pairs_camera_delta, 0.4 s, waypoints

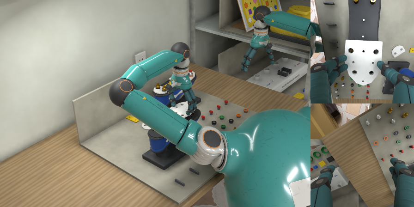R 462 -174 1962, 5 86 50, -92 24 -31, 126, tips 0 -75 146, 12 74 147, -12 74 147. L 104 13 1726, 5 86 50, -71 -32 63, 69, tips 0 44 146, 12 -44 146, -12 -42 147. Base. Camera 1076, -5 -86 -50

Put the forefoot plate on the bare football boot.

R: position x=+0 y=+0 z=+0 | L: position x=+2 y=+8 z=+4 rotation rx=+0.0 ry=-0.2 rz=-0.5 grip=-14 thumb thumb_x=+0 thumb_y=-6 thumb_z=+0 index index_x=+0 index_y=+5 index_z=+0 middle middle_x=+0 middle_y=+6 middle_z=+0 | base forward=+0 left=+0 turn_left=+0.0
